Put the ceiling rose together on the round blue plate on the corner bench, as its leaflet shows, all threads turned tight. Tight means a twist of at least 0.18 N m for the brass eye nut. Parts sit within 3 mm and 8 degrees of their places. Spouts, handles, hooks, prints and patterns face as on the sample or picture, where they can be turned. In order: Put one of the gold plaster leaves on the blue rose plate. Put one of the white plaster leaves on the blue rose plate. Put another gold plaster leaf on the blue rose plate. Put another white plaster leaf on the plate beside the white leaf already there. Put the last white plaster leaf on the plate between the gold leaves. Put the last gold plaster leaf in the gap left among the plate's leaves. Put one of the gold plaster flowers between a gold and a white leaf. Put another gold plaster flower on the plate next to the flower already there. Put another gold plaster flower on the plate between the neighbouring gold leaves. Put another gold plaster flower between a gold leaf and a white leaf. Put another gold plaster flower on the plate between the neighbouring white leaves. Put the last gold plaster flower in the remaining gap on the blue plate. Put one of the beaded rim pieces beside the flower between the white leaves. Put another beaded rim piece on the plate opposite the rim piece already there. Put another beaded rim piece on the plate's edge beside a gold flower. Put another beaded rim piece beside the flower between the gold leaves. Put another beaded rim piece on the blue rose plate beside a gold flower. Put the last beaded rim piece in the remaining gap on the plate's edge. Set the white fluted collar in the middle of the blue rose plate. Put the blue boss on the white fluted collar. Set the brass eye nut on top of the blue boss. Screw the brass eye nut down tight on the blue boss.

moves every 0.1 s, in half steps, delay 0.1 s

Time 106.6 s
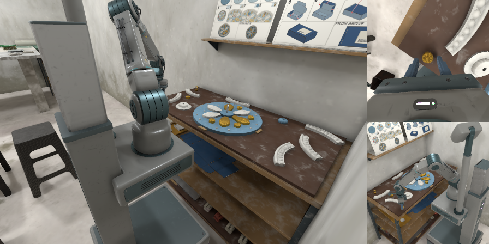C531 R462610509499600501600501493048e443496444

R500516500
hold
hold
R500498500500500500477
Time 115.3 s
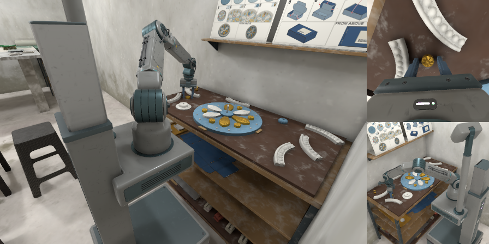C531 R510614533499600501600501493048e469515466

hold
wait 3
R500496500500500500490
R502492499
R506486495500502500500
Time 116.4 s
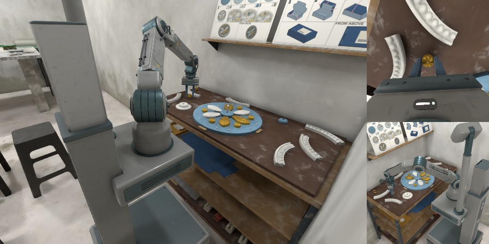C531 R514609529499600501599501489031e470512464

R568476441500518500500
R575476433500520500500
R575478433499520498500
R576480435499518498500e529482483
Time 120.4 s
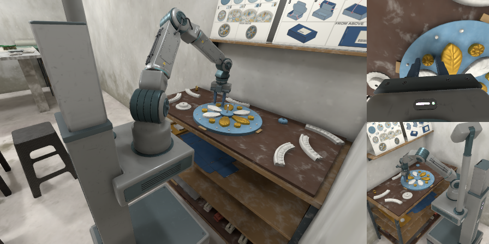C531 R556607494500600502589501454039e490504456

R529482574504482499500e521536524
R533488590504478499511
R531492597506476498500
R521492594506476498500
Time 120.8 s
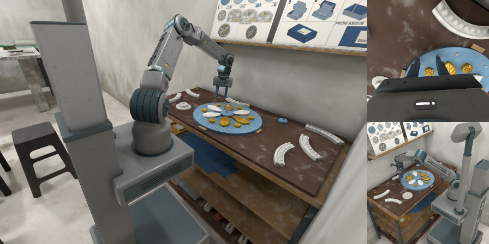C531 R562603509500600504594501466050e495511460

R494494585506476498500
R465498577506474498500
R436498568507474500500
R419498562507476500500
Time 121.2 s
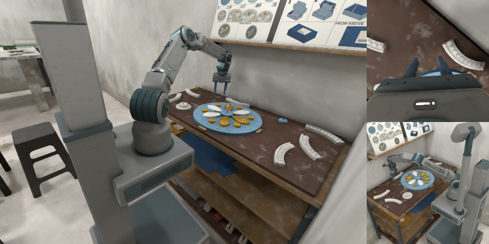C531 R561602528500600508599501484050e499520465

R411500558507476500500e451496512
R407500556504476499500
R405502557504476499500
R408500557506476501500
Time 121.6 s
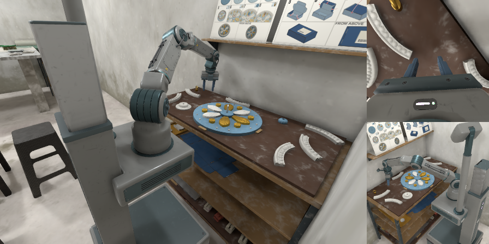C531 R542602540499599512600501503050e490520467

R408500557507476502500
R412502559506476501500
R424506558506478501500
R439508552504480502500
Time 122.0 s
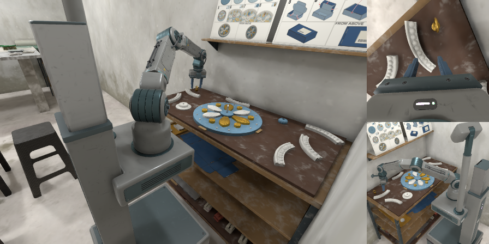C531 R522602553496599516598500521050e483522470

R461506537503486500500
R477504525501492502500e494526512
R490502513501496502500
hold
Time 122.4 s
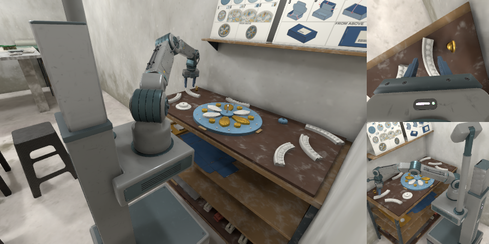C531 R512603562494598517595501532050e482528473

hold
hold
hold
R500504500
R501510502
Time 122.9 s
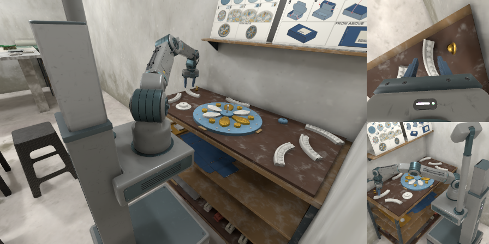C531 R512603562493598517595501532050e481529473

R501522502
R500530500
R500534500
R500530500
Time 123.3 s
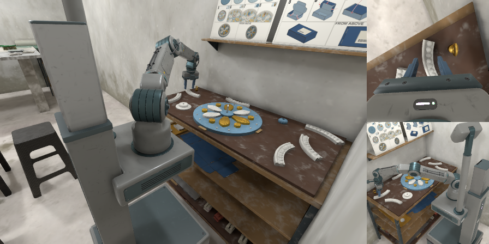C531 R512608563493598517595501532050e482531474

R502524499
R500516497
hold
R500502500
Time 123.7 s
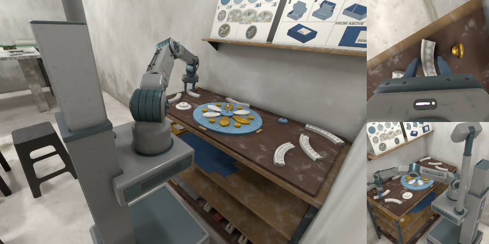C531 R512613563493598517595501532050e482532475

R500500500500500500477
R500500500
hold
hold
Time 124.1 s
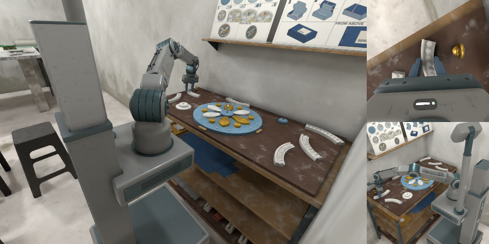C531 R512613563493598517595501532033e482533475

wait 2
R500494500500500500490
R500490497
R502484489500504500500
R505480476500508500500
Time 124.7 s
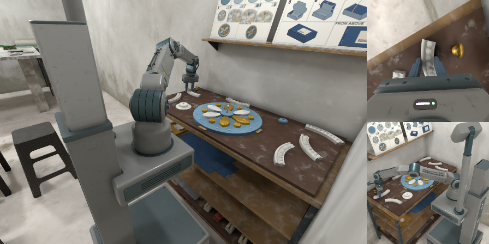C531 R512612562493598517595501532033e482532475

R509474456500514500500
R512474433500520500500
R513476412500526500500
R516480399500530500500e468420451
